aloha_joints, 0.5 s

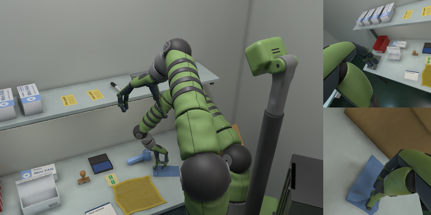R joints 35 51 12 96 -50 70 164, 478 -472 37, -2 19 -98, -90 -44 -6, 14, tips 17 20 147, 15 62 144, 6 34 80. L joints -61 4 4 90 -42 87 60, 361 -13 708, 0 0 -100, -100 0 0, 118, tips 15 27 141, 23 -110 144, 6 -110 144. Torso joints 532. Camera 14 813 1283, 28 -80 -53, -94 -34 1
[-1.060, 0.071, 0.066, 1.565, -0.729, 1.510, 1.055, 1.00, 0.015, 0.027, 0.141, 0.023, -0.110, 0.144, 0.006, -0.110, 0.144, 0.613, 0.889, 0.212, 1.671, -0.865, 1.223, 2.867, 0.11, 0.017, 0.020, 0.147, 0.015, 0.062, 0.144, 0.006, 0.034, 0.080, 0.532]

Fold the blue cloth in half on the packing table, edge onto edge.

[-1.060, 0.071, 0.066, 1.565, -0.729, 1.510, 1.055, 1.00, 0.015, 0.027, 0.141, 0.023, -0.110, 0.144, 0.006, -0.110, 0.144, 0.602, 0.911, 0.205, 1.657, -0.868, 1.224, 2.877, 0.07, 0.015, 0.021, 0.146, 0.014, 0.061, 0.144, 0.006, 0.033, 0.082, 0.532]
